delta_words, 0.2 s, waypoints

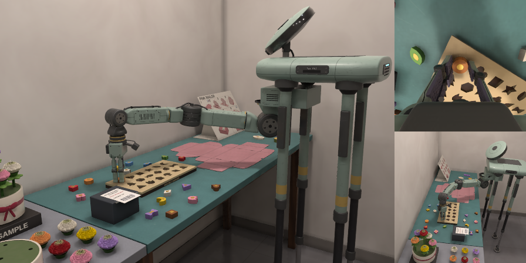R -327 486 1384, 0 100 0, 7 0 100, 34. Base. Camera 1331, 0 22 98, 100 2 0

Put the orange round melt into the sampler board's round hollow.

R right 1 down 4 cw 1 open 5 B499500500
